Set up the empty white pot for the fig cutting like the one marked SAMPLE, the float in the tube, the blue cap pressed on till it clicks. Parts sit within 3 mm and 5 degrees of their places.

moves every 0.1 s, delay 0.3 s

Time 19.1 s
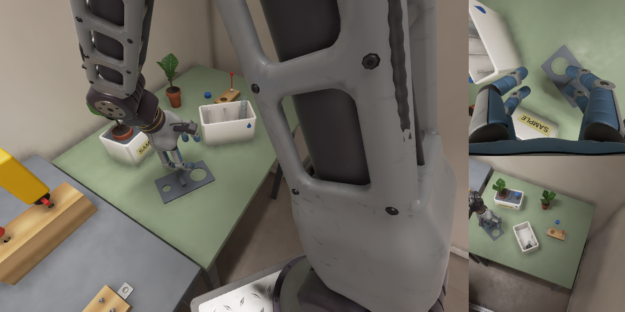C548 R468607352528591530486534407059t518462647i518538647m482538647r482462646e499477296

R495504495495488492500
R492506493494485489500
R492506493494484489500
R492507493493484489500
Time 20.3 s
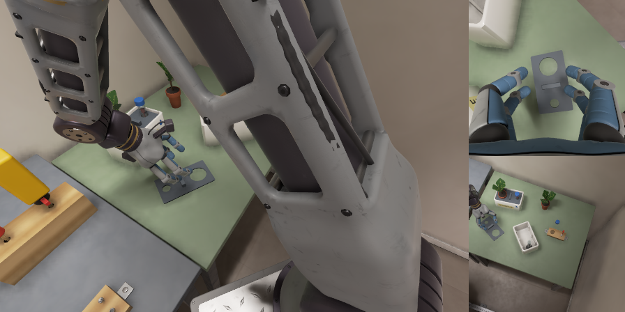C548 R462612346544585529538512408059t518462647i518538647m482538647r482462646e486485297

hold
hold
hold
hold
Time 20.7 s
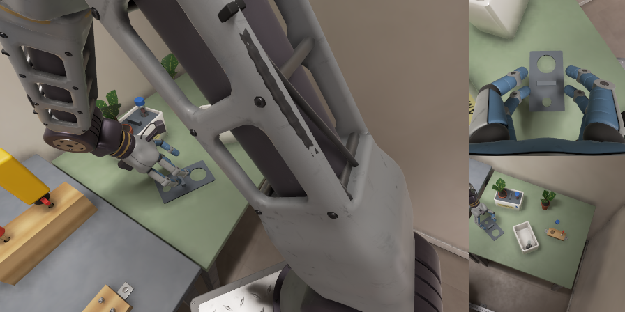C548 R461614344549582530552500415059t518462647i518538647m482538647r482462646e481488296

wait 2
R502508502
R504516504
R505521505500501499500
R505521504
R505521504
R504517504
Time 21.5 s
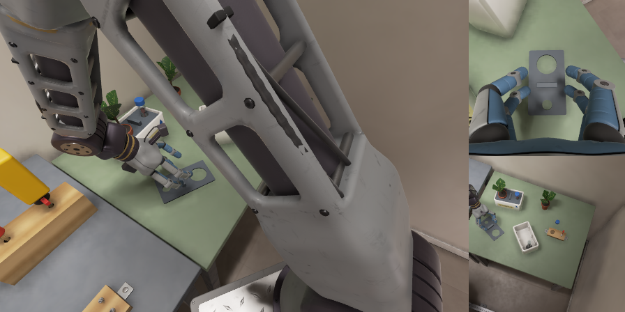C548 R462618345549582530552500415059t518462647i518538647m482538647r482462646e480489298

R503510503
R501504501
hold
hold
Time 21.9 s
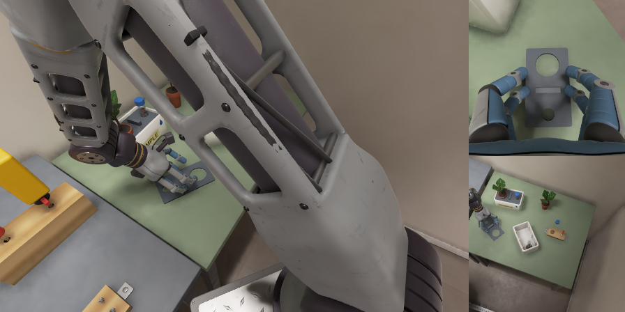C548 R463625346550581530551500414059t518462647i518538647m482538647r482462646e476494302

Rt500502500i500498500m500492500r500508500
Rm500491500r500509500
Rm500491500r500509500
Rm500491500r500508500
Rm500491500r500508500
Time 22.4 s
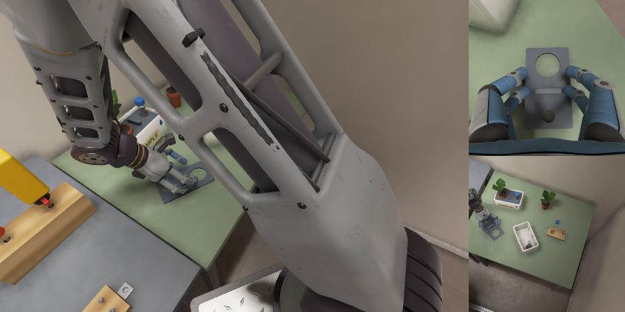C548 R464626346550582530551500414059t518463647i518538647m482537647r482464647e476494302

Rm500491500r500508500
Rm500491499r500509499
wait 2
R501489500500501500500
R502479500500503501500
R505476502500509501500
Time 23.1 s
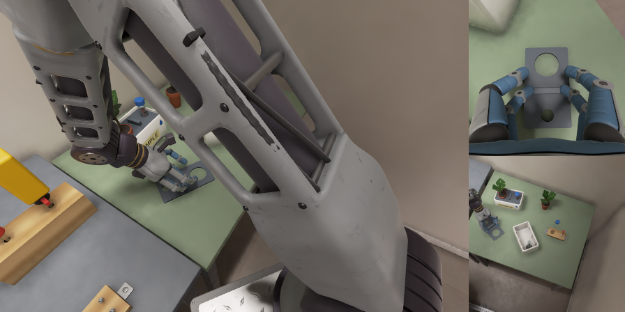C548 R464626346550582530551500414056t518464647i518536647m482530648r482470648e476494302

R509481504499515501500
R511483505499518501500
R512483505500519501500
R512484505500520501500
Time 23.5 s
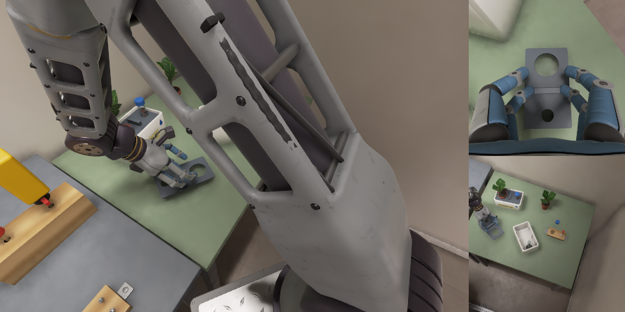C548 R465619347550582527547500412056t518464647i518536647m482530648r482470648e480491301

R512484506500520502500
R511485506500520502500
R511486506500520501500
R511486506500520501500
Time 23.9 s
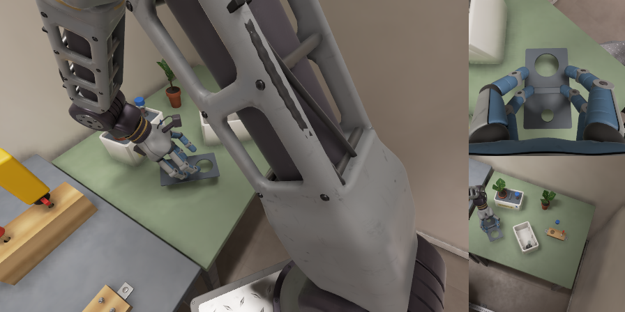C548 R469613348554583512522500402056t518464647i518536647m482530648r482470648e485488304

R511487506500520501500
R511487506500520501500
R510489506500520501500
R510489507500520502500
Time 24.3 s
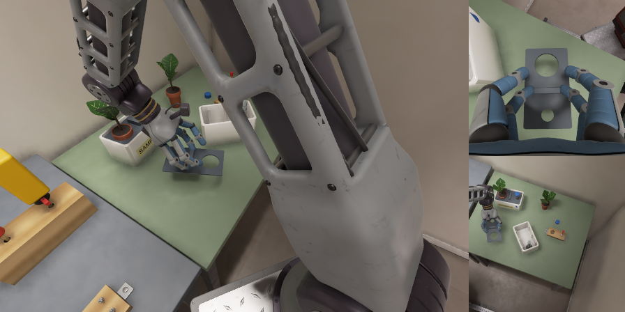C548 R474608350554584499497501400056t518464647i518536647m482530648r482470648e491487307

R510490507500520501500
R510490507500519501500
R509491508501519501500
R509491508501520501500
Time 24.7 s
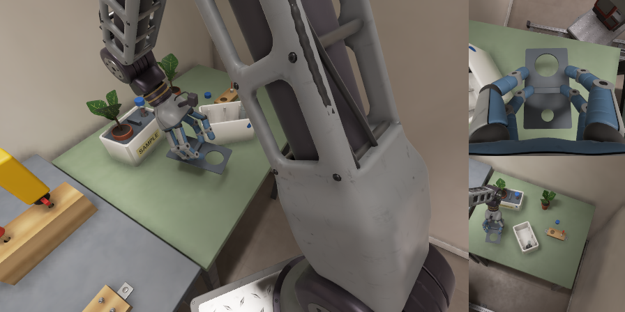C548 R478602352549586482465500406056t518464647i518536647m482530648r482470648e496486311

R509491509501520501500
R509492509501520501500
R509492508501520501500
R508493509501519501500
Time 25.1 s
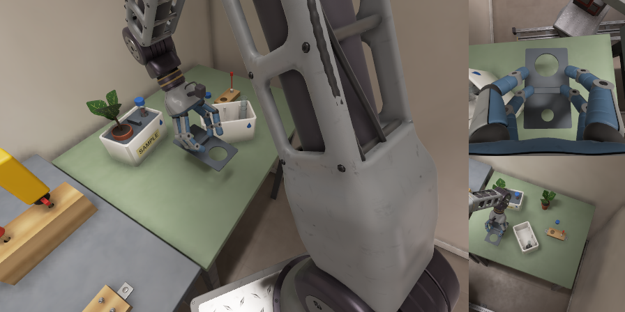C548 R482599355542586472444500417056t518464647i518536647m482530648r482470648e502485314

R508493509501519501500
R508493510501520501500
R508493509502520501500
R507494510502520500500
